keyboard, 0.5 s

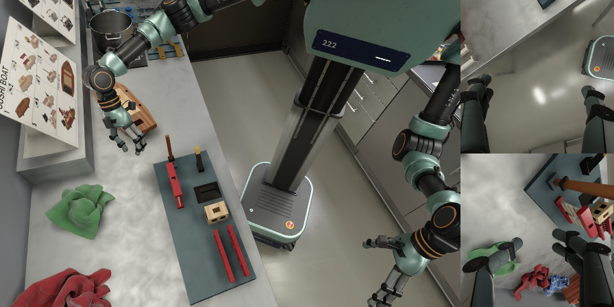R -261 756 513, 26 90 -36, 89 -37 -28, 43, tips 0 -30 146, 12 30 147, -12 30 147. L 400 690 136, -29 94 -16, 23 23 95, 126, tips 0 75 145, 12 -74 147, -12 -74 147. Base. Camera 926, 6 83 56, 100 -8 0

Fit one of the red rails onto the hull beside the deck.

R> d77 r2 s89 k4 q12 j3
